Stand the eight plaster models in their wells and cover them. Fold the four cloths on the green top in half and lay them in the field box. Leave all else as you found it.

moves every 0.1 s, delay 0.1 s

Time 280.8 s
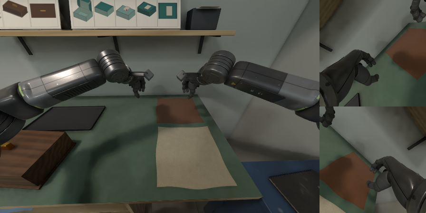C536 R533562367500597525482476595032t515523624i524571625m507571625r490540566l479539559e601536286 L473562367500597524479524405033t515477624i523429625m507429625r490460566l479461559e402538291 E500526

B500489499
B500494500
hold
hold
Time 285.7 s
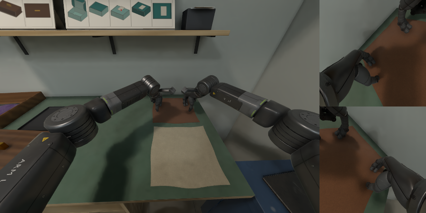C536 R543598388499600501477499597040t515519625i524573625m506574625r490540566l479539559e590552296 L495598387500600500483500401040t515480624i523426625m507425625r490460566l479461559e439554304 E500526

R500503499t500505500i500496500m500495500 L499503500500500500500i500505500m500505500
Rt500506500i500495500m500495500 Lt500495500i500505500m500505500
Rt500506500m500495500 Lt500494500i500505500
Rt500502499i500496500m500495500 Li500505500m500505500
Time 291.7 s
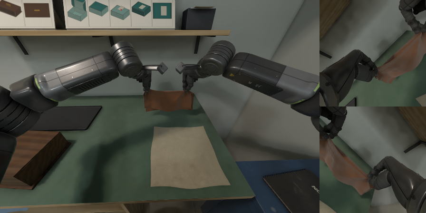C536 R530555368500596527478474594000t515534624i523545624m506543624r490543556l478542551e599534287 L482556367500596527483527405000t520461623i520447626m505464619r490457556l478458551e410535294 E500526

R491490489 L491490489502500501500
R492491490502499500500 L491491490502500500500
R492493490502499500500 L492492491502500500500
R493494491 L493493492
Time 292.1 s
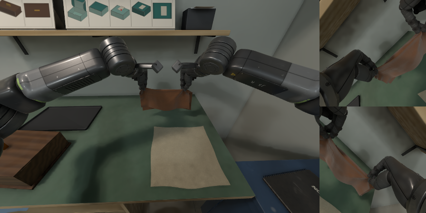C536 R526552364500595530477471593000t515534624i523545624m506543624r490543556l478542551e599532287 L478552363499595530483529406000t520461623i520447626m505464619r490457556l478458551e406534291 E500526

R494494492501500500500 L494494493501500500500
R496496495 L496496495
hold
hold
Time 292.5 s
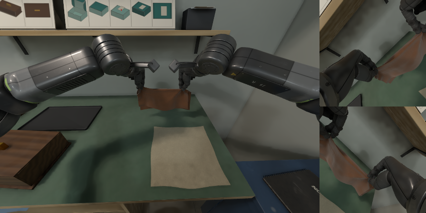C536 R524551362500595531477470593000t515534624i523545624m506543624r490543556l478542551e598531287 L477551362499595531483530406000t520461623i520447626m505464619r490457556l478458551e404533290 E500526

R501499499
hold
hold
hold
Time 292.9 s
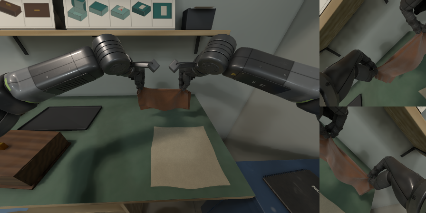C536 R525551362500595531477470593000t515534624i523545624m506543624r490543556l478542551e598531287 L477551362499595531483530406000t520461623i520447626m505464619r490457556l478458551e404533290 E500526

R501499499 L500498500
hold
L500499499
hold
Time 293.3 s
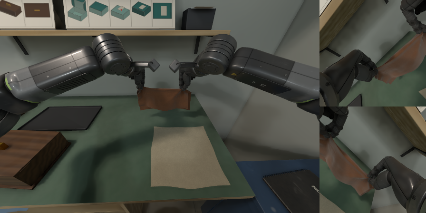C536 R525551362500595531477470593000t515534624i523545624m506543624r490543556l478542551e598531287 L477551362499595531483530406000t520461623i520447626m505464619r490457556l478458551e404533290 E500526

hold
hold
hold
hold
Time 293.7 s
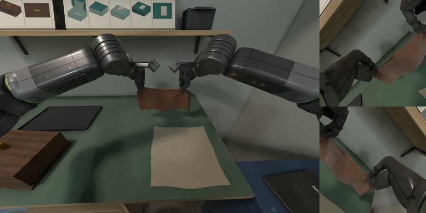C536 R525551362500595531477470593000t515534624i523545624m506543624r490543556l478542551e599531287 L477551362499595531483530406000t520461623i520447626m505464619r490457556l478458551e404533290 E500526

hold
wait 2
B500502500
B500506500
B500512501
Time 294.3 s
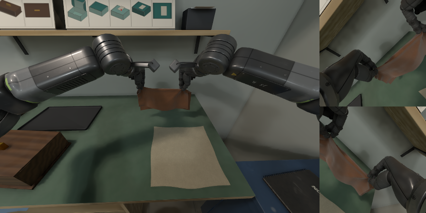C536 R525551362499595531477470593000t515534624i523545624m506543624r490543556l478542551e598531287 L477551362499595531483530406000t520461623i520447626m505464619r490457556l478458551e403533290 E500526

B500517501
B501522502
B501527502
B501531502
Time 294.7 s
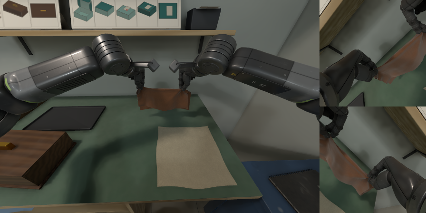C536 R524551362499595531477470593000t515534624i523545624m506543624r490543556l478542551e596531287 L476551362499595531483530406000t520461623i520447626m505464619r490457556l478458551e402533290 E500526

B501535502
B501540503
B501544503
B501548503
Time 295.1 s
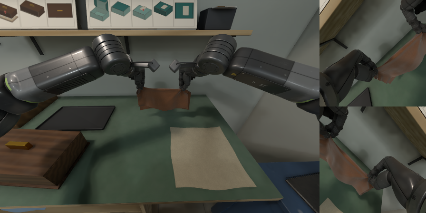C536 R525551362499595531477470593000t515534624i523545624m506543624r490543556l478542551e595531287 L476551362499595531483530406000t520461623i520447626m505464619r490457556l478458551e401533290 E500526

B501551503
B501555504
B501559504
B501562504
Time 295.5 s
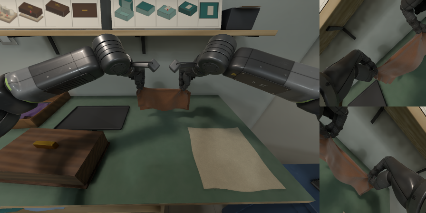C536 R525551362499595531477470593000t515534624i523545624m506543624r490543556l478542551e595531287 L477551362499595531483530406000t520461623i520447626m505464619r490457556l478458551e400533290 E500526

B501564504
B501566505
B501568505
B501570504
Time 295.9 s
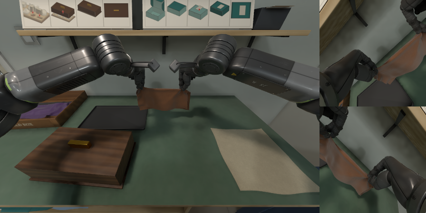C536 R525551362499595531477470593000t515534624i523545624m506543624r490543556l478542551e594531287 L477551362499595531483530406000t520461623i520447626m505464619r490457556l478458551e400533290 E500526

B501571504
B502572505
B502573505
B501573505
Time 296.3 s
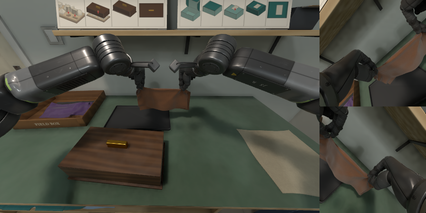C536 R525551362500595531477470593000t515534624i523545624m506543624r490543556l478542551e594531287 L477551362499595531483530406000t520461623i520447626m505464619r490457556l478458551e400533290 E500526

B501574505
B502573505
R500498498 B502573505
B501571505
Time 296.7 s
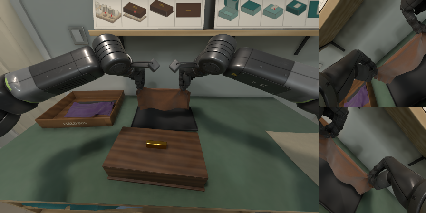C536 R525551362500595531477470593000t515534624i523545624m506543624r490543556l478542551e595531287 L477551362499595531483530406000t520461623i520447626m505464619r490457556l478458551e400533290 E500526

B501569504
B501567504
B501566504
B501564504
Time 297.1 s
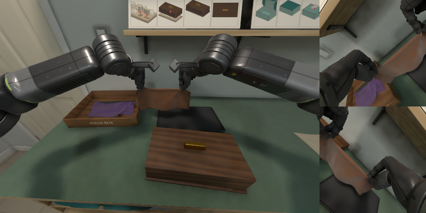C536 R525551362500595531477470593000t515534624i523545624m506543624r490543556l478542551e595531287 L477551362499595531483530406000t520461623i520447626m505464619r490457556l478458551e401533290 E500526

B501561504
B501557504
B501554504
B501551504
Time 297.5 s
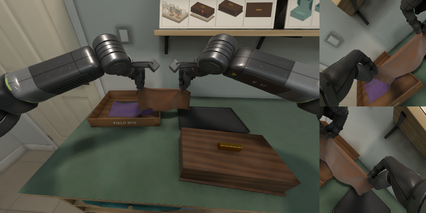C536 R525551362500595531477470593000t515534624i523545624m506543624r490543556l478542551e596531287 L477551362499595531483530406000t520461623i520447626m505464619r490457556l478458551e402533290 E500526

B501547503
B501543503
B501539502
B501534502
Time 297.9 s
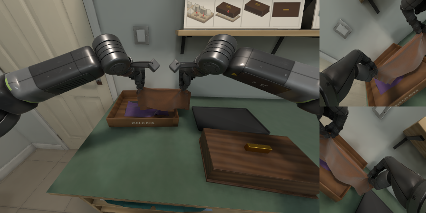C536 R525551362500595531477470593000t515534624i523545624m506543624r490543556l478542551e597531287 L477551362499595531483530406000t520461623i520447626m505464619r490457556l478458551e403533290 E500526

B501530502
B501526502
B500521501
B500516501
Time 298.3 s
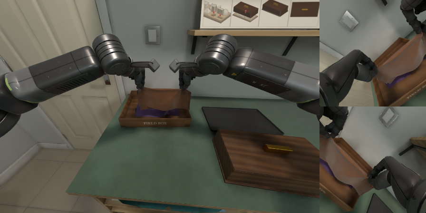C536 R525551362500595531477470593000t515534624i523545624m506543624r490543556l478542551e598531287 L477551362499595531483530406000t520461623i520447626m505464619r490457556l478458551e404533290 E500526

B500510501
B500505501
hold
hold
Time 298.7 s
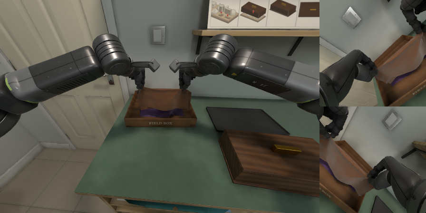C536 R525551362500595531477470593000t515534624i523545624m506543624r490543556l478542551e599531287 L477551362499595531483530406000t520461623i520447626m505464619r490457556l478458551e405533290 E500526

hold
hold
hold
hold
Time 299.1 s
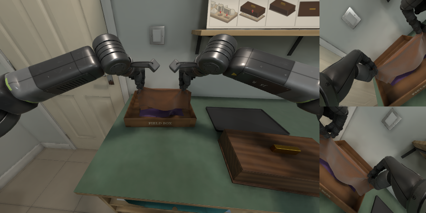C536 R525551362500595531477470593000t515534624i523545624m506543624r490543556l478542551e598531287 L477551362499595531483530406000t520461623i520447626m505464619r490457556l478458551e404533290 E500526

hold
R499501498499500500500 L499501498499500500500
R498504498498501500500 L498504497498501500500
R497507498497501500500 L497506497497501500500
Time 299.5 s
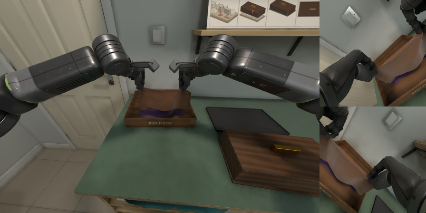C536 R524552362500596529478471593000t515534624i523545624m506543624r490543556l478542551e598531287 L476552362499596529482529406000t520461623i520447626m505464619r490457556l478458551e404534290 E500526

R497507498497501500500 L496507497497501500500
R497508498497501500500 L496508498497500500500
R497509498496500500500 L497509498496500500500
R497510499496500500500 L496510498496500500500
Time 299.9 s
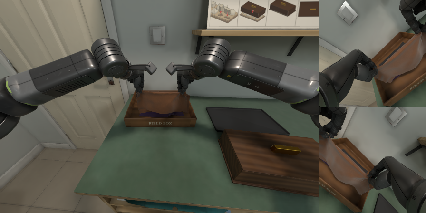C536 R523556361500597524479476595000t515534624i523545624m506543624r490543556l478542551e597532289 L475556361499597524482524405000t520461623i520447626m505464619r490457556l478458551e403536290 E500526

R497510499496501500500 L496510498496501500500
R497511499496500500500 L497511499496501500500
R498512500495500500500 L497512501495500500500
R499514502494500500500 L498513502494500500500
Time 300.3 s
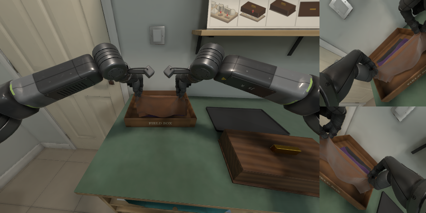C536 R522561361500598517479483596000t515534624i523545624m506543624r490543556l478542551e595534290 L474561361500598518481517403000t520461623i520447626m505464619r490457556l478458551e402538290 E500526

R498514503495500500500 L498513502495500500500
R498514503496500500500 L499514503496500500500
R499513503496500500500 L499514504496500500500
R500512505497500500500 L499513505496500500500
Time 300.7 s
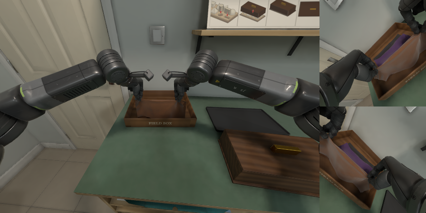C536 R521568362500599510479490597000t515534623i523545624m506543624r490543556l478542551e593536292 L473568362500599510481510402000t520461623i520447626m505464619r490457556l478458551e403541292 E500526

R500511508498500500500 L500511507
R500511510498500500500 L501511510498500500500e505503503
R500511511498500500500 L500511512498500500500
R501511513 L500510513
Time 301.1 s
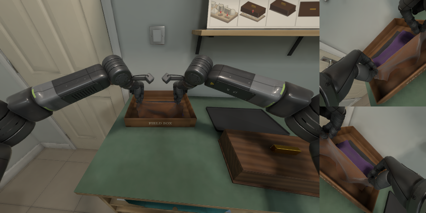C536 R521573367500600507479494598000t515535623i523545624m506543624r490543556l478542551e590539294 L473573366500600507481507402000t520461623i520447626m505464619r490457556l478458551e406542293 E500526

R500510514499500500500 L500511513499500500500
R500510513 L500510513
R500510512499500500500 L500510513499500500500
R500510511 L500510512
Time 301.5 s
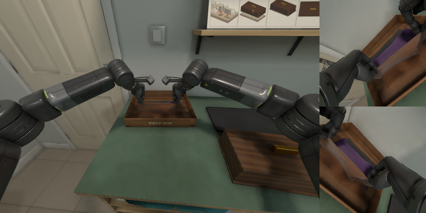C536 R521578373500600505479495598000t515535623i523545624m506543624r490543556l478542551e587541296 L473578372500600505481505402000t520461623i520447626m505464619r490457556l478458551e409545295 E500526

R500509511 L500509511
R500509511500500500500 L500509510500500500500
R500508510 L500509510
R500508510500500500500 L500508510
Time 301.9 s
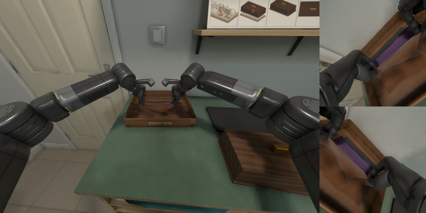C536 R521583378500600504479496598000t515535623i523545624m506543624r490543556l478542551e584544297 L473583377500600504481504402000t520460623i520447626m505464619r490457556l478458551e412547297 E500526

R501508510 L500507510500499500500
R500508509500500500500 L500507509
R500506508 L500507509500500500500
R500505508500500500500 L500506508
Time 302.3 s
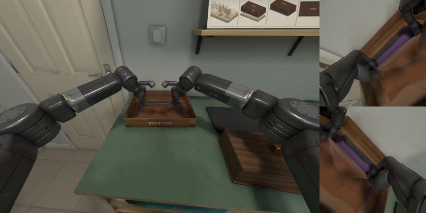C536 R521586382500600504479497598000t515535623i523545624m506543624r490543556l478542551e580546299 L473587382500600504481504402000t520460623i520447626m505464619r490457556l478458551e415549298 E500526

R500505508 L500505507500500500500
R500505507 L500505507
R500504506500500500500 L500504506
R500504505 L500504505
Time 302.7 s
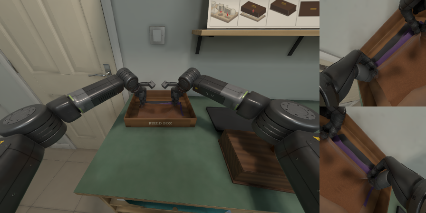C536 R521589386500600503479497598000t515535623i523545624m506543624r490543556l478542551e577547300 L473589386500600503481503402000t520460623i520447626m505464619r490457556l478458551e418551299 E500526

R500503504 L500503504500500500500
L500501502
hold
hold
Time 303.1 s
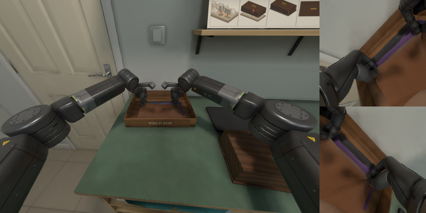C536 R521590387500600503479497598000t515535623i523545624m506543624r490543556l478542551e576548300 L473590387500600503481503402000t520460623i520447626m505464619r490457556l478458551e419551300 E500526

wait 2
R500499500t503525490i496491495m499492494r500500501l500499501 L500498500t499479490i500516493m500499500l500500501
R500498501t502511496i500504500m500506499r500500503l501498502 L500498501t497493496i501504497m501488503r500500503
R500498502t500495500i501518502m501519501r500498507l501499505 L501498502t495510501i502487500m502475505r500504506l501502504
R500498503501500500500t500487501i499524502m501522502r500498508l500498505 L501498502501500500500t494517502i499485500m502473505r500503509l501503507
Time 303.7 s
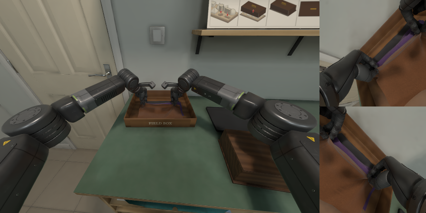C536 R521590388500600503479497598000t515537623i525548624m506547624r490543558l478541552e575548301 L473590388500600503481503402000t521459622i525446626m505459620r490457557l478458552e420551300 E500526

R500498503t499484502i499523501m500521501l500499504 L500498502t494521503i499482500m500470505
R501498502501500500500t500490502i499512500m500512501r500499503 L500498502501500500500t498512502i499491500m500484502
R501498501i500503500m500505500r500500502l501500502 L501498502t499504501i499496500m500493501r500500502l500500502
R501498501501500500500i500499500 L501498501t500499500m500501500
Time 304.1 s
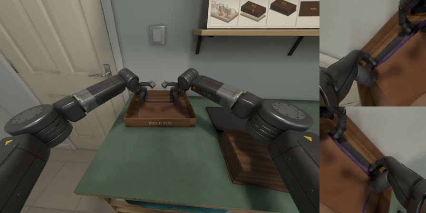C536 R521590390500600504479496598033t515523625i524571626m506570625r490540565l478539557e575548301 L473590389500600504481504402035t515478625i523429625m506428625r490460565l478461558e421551300 E500526

Rt500501500r500500501l500500502 L500498500i500501500
Lm500501500
Rl500500501
R500499499
R500499500 L500498499501500500500
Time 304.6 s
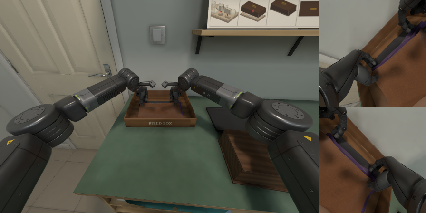C536 R521590390500600505479495598032t515523625i524570626m506570625r490540566l478539559e574548301 L473590390500600504481504402032t515477624i523430626m506430625r490460566l478461559e422551300 E500526

R500496503502500500500 L500496503502500500500
R500493507503500500500 L499494507503500500500
R500491507504500500500 L499491507504500500500e504495501
R500489504504500500500 L500489504505500500500
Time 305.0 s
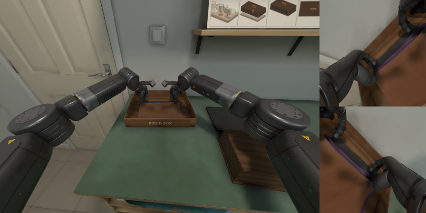C536 R521588393500600508479492597032t515523625i524570626m506570625r490540566l478539559e573548301 L473588392500600509481508402032t515477624i523430626m506430625r490460566l478461559e422550300 E500526

R501484501504500500500 L500485501505500500500
R502480498504500500500 L499481498504500500500
R503479496503500500500 L498479496503500500500
R504480495503500500500 L498479495503500500500
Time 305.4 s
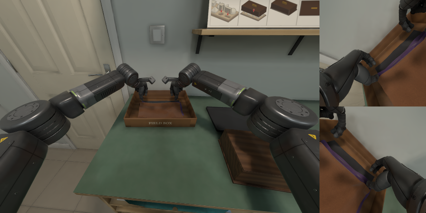C536 R522580393500599514479487597032t515523625i524570626m506570625r490540566l478539559e575545300 L472580393500599514481514403032t515477624i523430626m506430625r490460566l478461559e420547300 E500526

R504481492503500500500 L499481492503500500500
R505482488502500500500 L498481488502500500500
R506482483502500500500 L497482482502500500500
R506482479502500500500 L498483478502500500500
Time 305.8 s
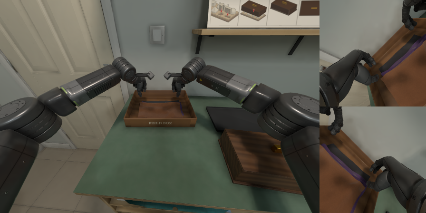C536 R524573389500598518479483596032t515523625i524570626m506570625r490540566l478539559e581541298 L471573388500598518481518403032t515477624i523430626m506430625r490460566l478461559e415544297 E500526

R506484475502500500500 L498484475502500500500e483492492
R506485473 L498485473e483491491
R505487473 L497487473e484494491
R504488475500500500500 L497488474500500500500e486495492
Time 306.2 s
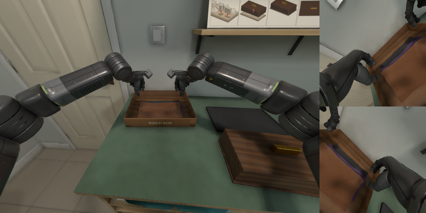C536 R526567379500598520479481596032t515523625i524570626m506570625r490540566l478539559e590538294 L470567378500598520481520404032t515477624i523430626m506430625r490460566l478461559e407541294 E500526

R503489476 L498489475e488496493
R502491476 L499491477e489497493
R502491477 L498491477e491496494
R502491477 L498492477e489495492
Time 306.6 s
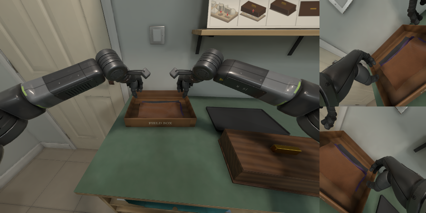C536 R528563369500598520479480596032t515523625i524570626m506570625r490540566l478539559e596536290 L470563368500598521481520404032t515477624i523430626m506430625r490460566l478461559e402539290 E500526

R502493477 L498493478
R502494478 L499493478
R502495480 L499494479
R501495481 L499496481
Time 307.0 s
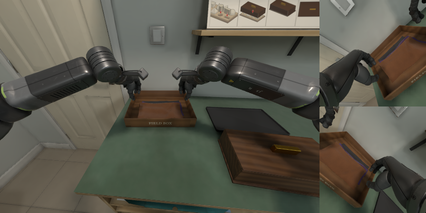C536 R528561360500598520479480596032t515523625i524570626m506570625r490540566l478539559e601534287 L469561359500598520481520404032t515477624i523430626m506430625r490460566l478461559e398538287 E500526

R501496482 L499497483
R500497483 L499497484
R501497485 L499497485
R500497488 L500498488
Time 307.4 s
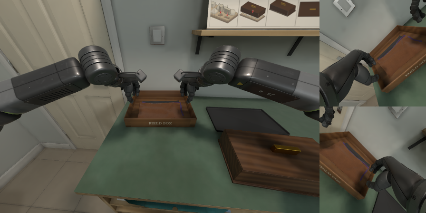C536 R529560353500598520479481596032t515523625i524570626m506570625r490540566l478539559e604534284 L469560352500598520481520404032t515477624i523430626m506430625r490460566l478461559e395537285 E500526

R500498493 L500498493
L500499497
hold
L500499499
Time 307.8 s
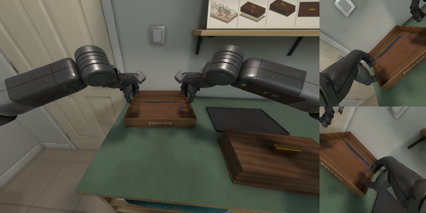C536 R529560351500598520479481596032t515523625i524570626m506570625r490540566l478539559e604534284 L469560350500598520481520404032t515477624i523430626m506430625r490460566l478461559e395537285 E500526

hold
B500497500
B500493499
B500488499
B499483499
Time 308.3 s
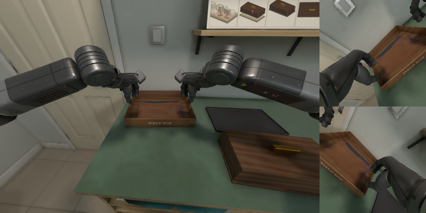C536 R529559351500598520479481596032t515523625i524570626m506570625r490540566l478539559e606534284 L469560350500598520481520404032t515477624i523430626m506430625r490460566l478461559e396537285 E500526

B499478499
B499473498
B499469497
B499464497
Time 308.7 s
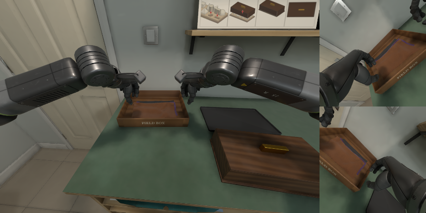C536 R529559351500598520479481596032t515523625i524570626m506570625r490540566l478539559e607534284 L469560350500598520481520404032t515477624i523430626m506430625r490460566l478461559e397537285 E500526

B499460497
B498457497
B498452496
B498448496
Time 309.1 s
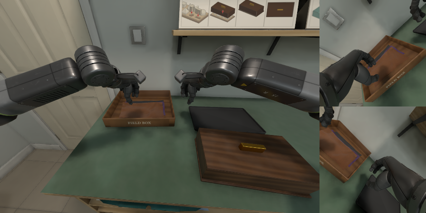C536 R529560351500598520479481596032t515523625i524570626m506570625r490540566l478539559e607534284 L469560350500598520481520404032t515477624i523430626m506430625r490460566l478461559e398537285 E500526

B498445495
B498442495
B498439495
B498437495
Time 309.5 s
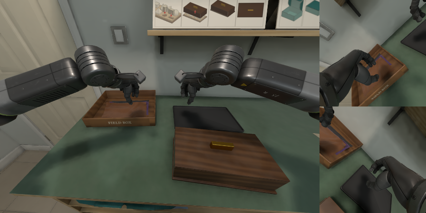C536 R529560351500598520479481596032t515523625i524570626m506570625r490540566l478539559e608534284 L469560350500598520481520404032t515477624i523430626m506430625r490460566l478461559e398537285 E500526

B498435495
B498433495
B498430495
B497429495
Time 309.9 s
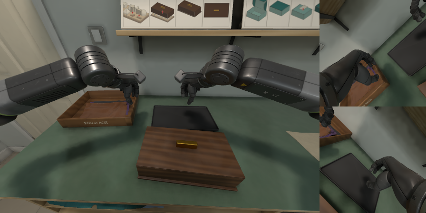C536 R529560351500598520479481596032t515523625i524570626m506570625r490540566l478539559e608534284 L469560350500598520481520404032t515477624i523430626m506430625r490460566l478461559e399537285 E500526

B497428494
R501499498 B497428494
B498427494
B498427494
